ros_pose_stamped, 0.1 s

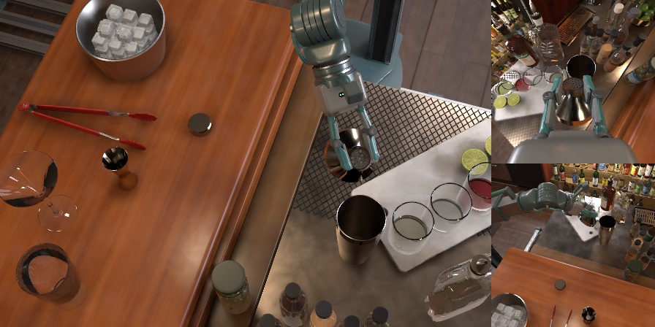R 763 219 253, 60 49 -63, 63 -77 0, 35. Base. Camera 1272 289 1296, -38 -21 -90, -33 94 -8
pose: {position: {x: 0.7626, y: 0.2190, z: 0.2534}, orientation: {x: -0.851, y: -0.304, z: -0.405, w: 0.143}}
gripper: {position: 0.0349}
base: {forward: 0.0000, left: 0.0000, turn_left: 0.000}

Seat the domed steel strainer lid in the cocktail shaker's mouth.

pose: {position: {x: 0.7887, y: 0.2320, z: 0.2534}, orientation: {x: -0.827, y: -0.295, z: -0.451, w: 0.161}}
gripper: {position: 0.0000}
base: {forward: 0.0000, left: -0.0002, turn_left: 0.000}
